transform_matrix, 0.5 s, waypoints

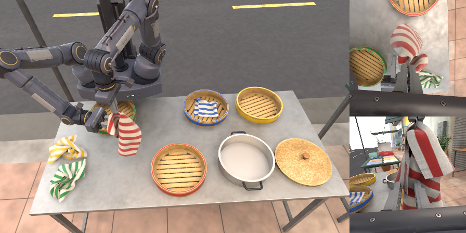R 458 32 1018, 29 96 0, 96 -29 0, 22. L 487 50 1136, 0 0 -100, 96 -29 0, 2. Base. Camera 1113 254 1796, -65 3 -76, 7 100 -2
right matrix: -0.002 0.958 0.286 0.458 0.001 -0.286 0.958 0.032 1.000 0.002 0.000 1.018; gripper: 0.022
left matrix: 0.292 0.956 -0.002 0.487 0.956 -0.292 0.000 0.050 0.000 -0.002 -1.000 1.136; gripper: 0.002
base: 0.000 0.000 0.000

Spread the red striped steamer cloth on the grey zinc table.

right matrix: -0.002 0.958 0.286 0.458 0.001 -0.286 0.958 0.032 1.000 0.003 -0.001 1.018; gripper: 0.000
left matrix: 0.291 0.957 -0.002 0.487 0.957 -0.291 0.001 0.050 0.000 -0.003 -1.000 1.136; gripper: 0.000
